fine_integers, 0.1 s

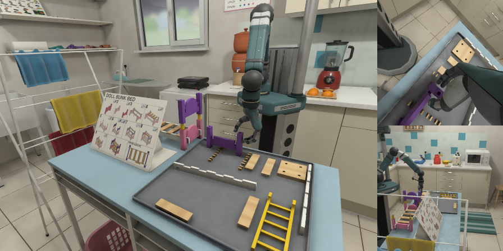R 379 300 107, 33 -50 -80, -45 66 -60, 42, tips 15 18 124, 21 75 125, 4 75 125. Base. Camera 850 930 462, -32 -87 -37, -93 36 -4
37941,30048,10749,-8206,26981,-9081,4177,1549,1835,12415,2073,7483,12528,448,7540,12502,0,0,0

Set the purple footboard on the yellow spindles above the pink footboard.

37947,30071,10134,-8200,26961,-9051,4214,1559,1814,12416,2070,7504,12531,450,7472,12489,0,2,-1
